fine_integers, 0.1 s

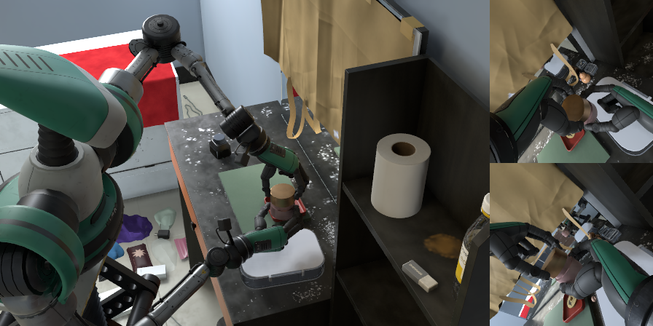R 450 248 134, 17 99 1, 99 -17 -1, 53, tips 15 13 124, 23 81 125, 5 80 125, -10 43 56, -22 42 51. L 454 257 182, 0 1 -100, -100 -5 0, 52, tips 15 -10 124, 24 -78 125, 5 -77 125, -10 -43 56, -22 -42 51. Camera 560 -886 1181, -13 77 -62, 99 14 -4
44982,24840,13430,-13293,-11152,-13326,5278,1494,1273,12419,2279,8070,12544,512,8033,12490,-1022,4312,5594,-2183,4159,5089,45407,25718,18163,-22687,21589,128,5208,1532,-1023,12444,2407,-7755,12524,546,-7707,12521,-1006,-4328,5556,-2205,-4236,5075

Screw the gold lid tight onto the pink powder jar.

45045,24885,13714,-13215,-11196,-13386,3776,2007,5420,11189,2149,5900,12102,557,6256,12013,-1036,4341,5581,-2142,4156,5083,45268,25549,17726,-18190,25577,150,3744,1690,-4122,11930,2287,-6313,12294,544,-6097,12096,-1038,-4270,5565,-2148,-4187,5114
